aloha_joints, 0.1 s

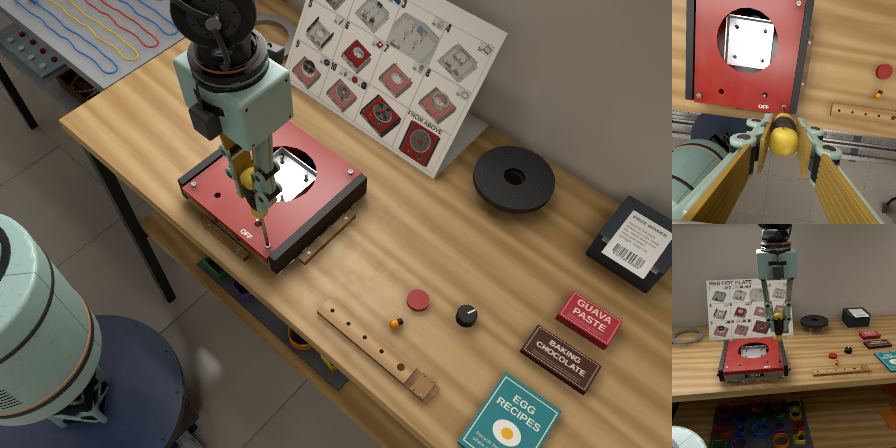R joints 92 11 125 0 43 136, 8 -527 227, 0 -1 -100, -75 -66 0, 30. Torso joints 75. Base. Camera -534 -585 947, 54 -6 -84, -12 -99 0
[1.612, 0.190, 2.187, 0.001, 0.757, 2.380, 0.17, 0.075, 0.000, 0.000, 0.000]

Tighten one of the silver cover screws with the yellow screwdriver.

[1.611, 0.195, 2.182, 0.000, 0.766, 2.727, 0.11, 0.075, 0.000, 0.000, 0.000]
